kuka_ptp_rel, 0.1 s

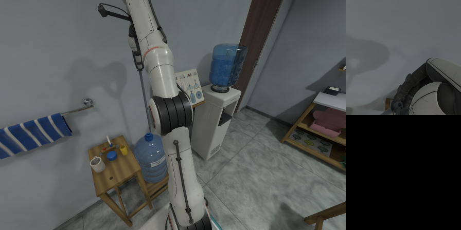R joints 15 20 33 -40 111 -30, 636 -147 545, 0 0 -100, 93 -37 0, 5, tips 22 52 177, 34 82 179, 9 76 178, -15 61 79, -31 59 72. Torso joints 396. Base. Camera 11 103 698, 64 -48 -60, -60 -80 0

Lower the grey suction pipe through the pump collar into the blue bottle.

GRIP(0.0)
